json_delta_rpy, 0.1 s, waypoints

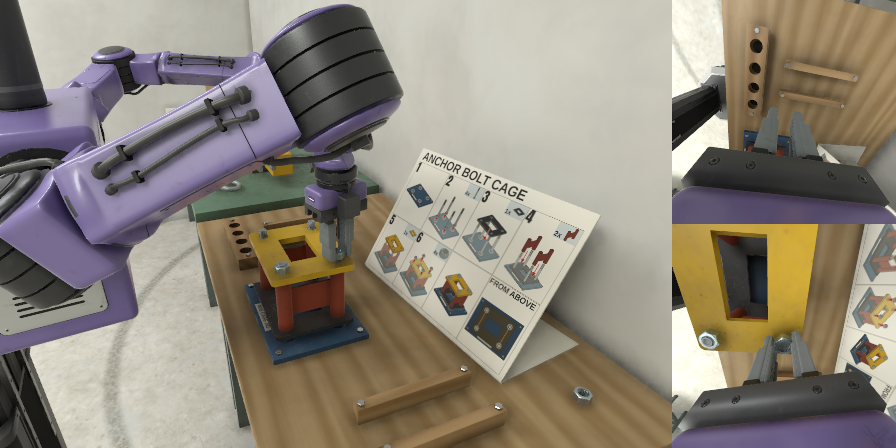R 452 -78 167, 0 0 -100, 99 14 0, 23. L 459 306 212, 0 0 -100, 100 -9 0, 20. Base. Camera 145 -677 538, 41 80 -43, 89 -46 -1

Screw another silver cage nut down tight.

{"right": {"position": {"x": -0.7, "y": -0.9, "z": -0.8}, "rotation": {"roll": 0.1, "pitch": 0.0, "yaw": -67.1}, "grip": 0.00}, "left": {"position": {"x": 0.0, "y": -0.2, "z": 0.2}, "rotation": {"roll": 0.1, "pitch": -0.1, "yaw": 0.5}}}
